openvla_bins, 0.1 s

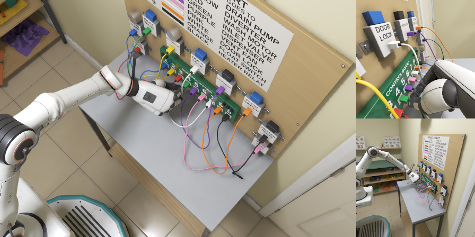R 2 -111 1389, 49 -21 85, 73 62 -27, 0, tips 21 58 178, 23 74 179, 9 63 93, -14 60 83, -31 58 75. Base. Camera 1368, -1 -38 -92

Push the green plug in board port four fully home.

127 129 127 128 128 128 0 128 128 128 129 127 127 128 129 127 128 129 127 128 128 127 128 128 128
